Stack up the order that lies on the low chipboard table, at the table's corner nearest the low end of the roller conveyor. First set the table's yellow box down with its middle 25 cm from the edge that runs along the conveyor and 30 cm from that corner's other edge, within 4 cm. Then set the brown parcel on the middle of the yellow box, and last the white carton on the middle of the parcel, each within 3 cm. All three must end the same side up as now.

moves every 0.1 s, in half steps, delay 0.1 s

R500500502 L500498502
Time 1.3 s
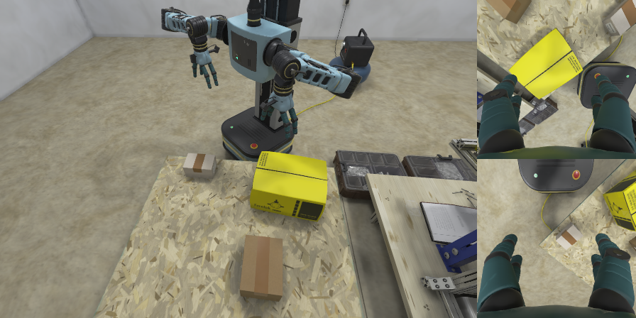C550 R454634488500600500563500422112t519434631i519566631m481566631r481434631e411591551 L531636407500600500437500578112t519566631i519434631m481434631r481566631e593614438

hold
L496498501
L490498500499504502500
L483498498499506502500
L474496494497510503500e482500486
Re500504500 L467494491497510503500e477500479
Re498504500 L460492489495512505500e474498475
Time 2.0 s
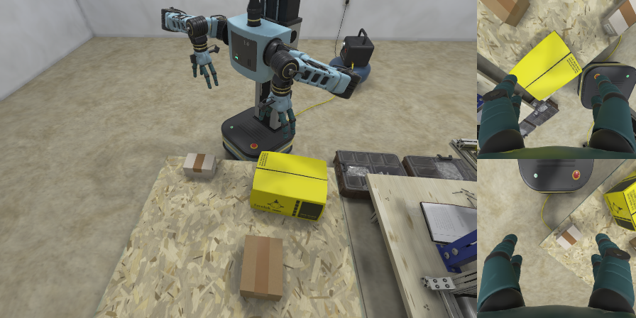C550 R454634488500600500563500422112t519434631i519566631m481566631r481434631e411591551 L529636406499600500440500580112t519566631i519434631m481434631r481566631e592613436

R500498502 L456488486493516504500e470490478
L453482482491518504500e469482474
L452476480488518503500e467474475
L453470476486516501500
L458462471481514498500
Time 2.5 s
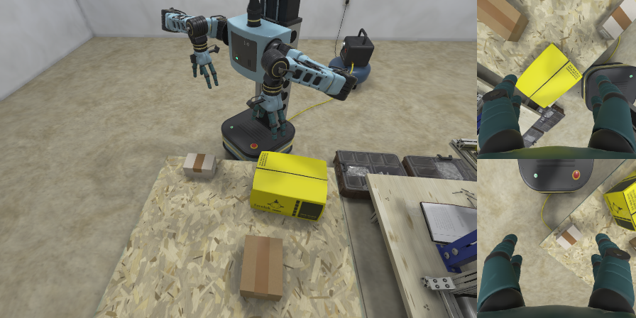C550 R454634488500600500563500422112t519434631i519566631m481566631r481434631e411591551 L520633403497600495449502586112t519566631i519434631m481434631r481566631e586611431

L465454465476512495500e467462483
L476444458474510494500e471458488
L493436452470504493500e481448496
L514426445467498491500e502416518
L539418439465490492500e518410533
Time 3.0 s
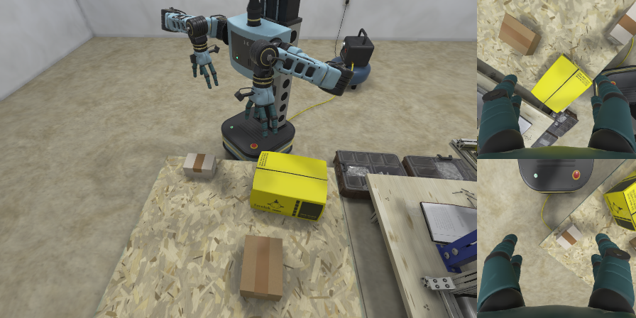C550 R454634488500600500562500422112t519434631i519566631m481566631r481434631e411591551 L513624394499598481456516588112t519566631i519434631m481434631r481566631e579603428

L570408432465484492500e531410546
L601404429466476494500e542426556
L626406433468470495500e548440563
L651412442470464497500e556452571
L676420453473460500500e564466580
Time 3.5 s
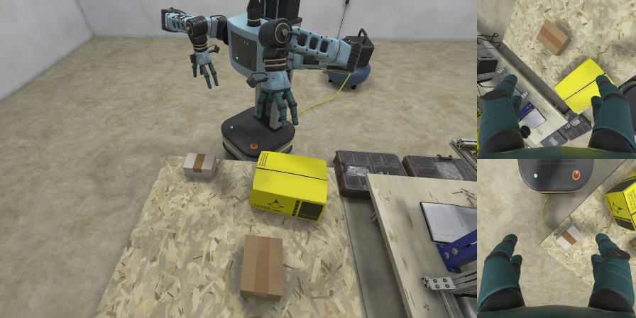C550 R454634488500600500563500422112t519434631i519566631m481566631r481434631e411591551 L527607380507591460449538577112t519566631i519434631m481434631r481566631e585587436

L697434466478456503500e567482585
L713454479483454506500e570500586
L721478496488452511500e567518585
L720504510493454514500e564534581
L711532523498456517500e559546579
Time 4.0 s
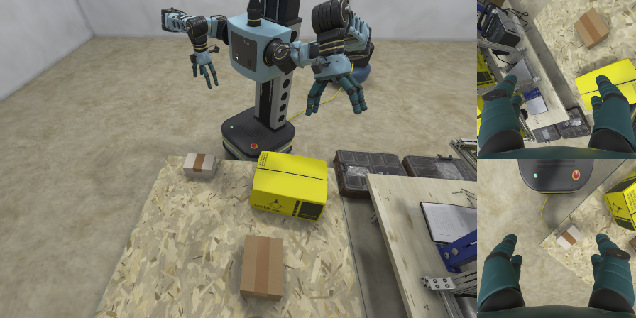C550 R454634488500600500562500422112t519434631i519566631m481566631r481434631e411591551 L566595373517585451428545553112t519566631i519434631m481434631r481566631e598585453

L695554533502460518500e552556572
L675574537505464521500e544562564
L653586540507468521500e535568553
L627594542507472521500e528564549
L604594539508478519500e520558543
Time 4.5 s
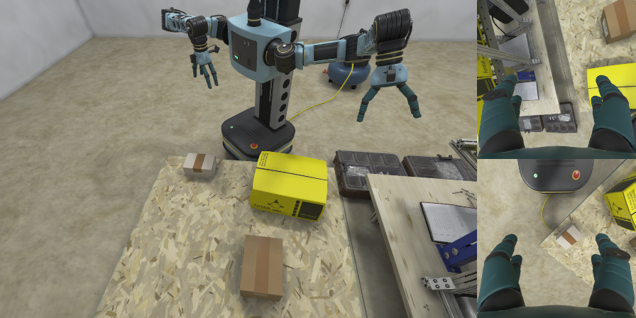C550 R454634488500600500562500422112t519434631i519566631m481566631r481434631e411591551 L605606378517588456411533531112t519566631i519434631m481434631r481566631e609596467

L579588537508482519500e515554536
L558576530508486517500e510544524
L540560523507490513500e506538517
L526540516
L515522511503496503500
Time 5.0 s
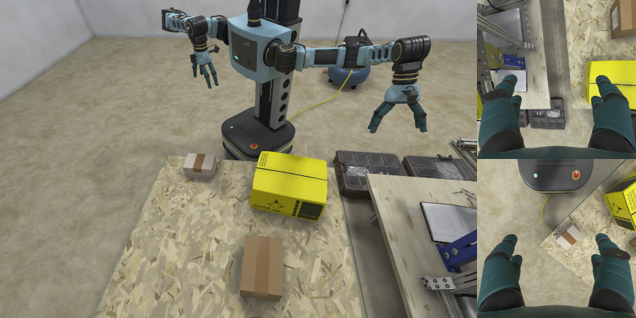C550 R454634488500600500563500422112t519434631i519566631m481566631r481434631e411591551 L621623385510592462404519520112t519566631i519434631m481434631r481566631e612607474

hold
hold
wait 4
L499496504
hold
hold
